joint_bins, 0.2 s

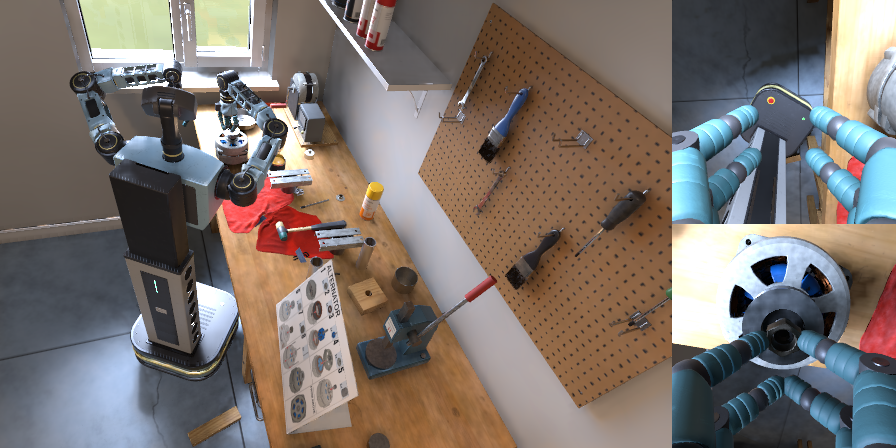R joints 102 9 -83 72 99 -102 -161, 495 6 170, 0 0 -100, -70 -72 0, 18, tips 18 -18 130, 19 17 130, -19 6 126, -19 -6 126. L joints 114 52 -88 114 -68 103 6, 398 181 200, 2 2 -100, 51 -86 0, 36, tips 19 26 131, 19 -26 131, -19 -26 131, -19 25 131. Torso joints 674. Base. Camera -919 -617 1281, 69 3 -72, 24 -95 19

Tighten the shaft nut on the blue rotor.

130 123 125 117 129 130 208 8 128 127 130 128 131 131 128 132 131 128 124 131 128 128 128 128 128 128 128 82 128 128 128 128 128 128 128 128 128 128 128 128 128 128 128 128
